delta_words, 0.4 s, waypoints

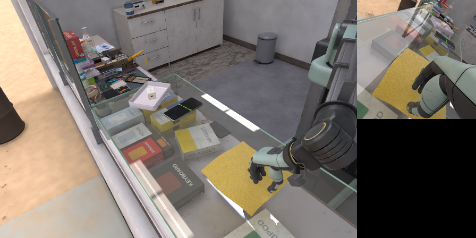R 182 542 385, 3 100 -4, -60 5 80, 26, tips 15 26 124, 21 68 125, 4 68 125, -13 68 122. Camera 591, -5 62 78, 100 9 0

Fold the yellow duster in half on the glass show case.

R down 37 near 5 tipaway 3 ccw 1 tipleft 2 open 1t500500500i500500500m500500500r500500500
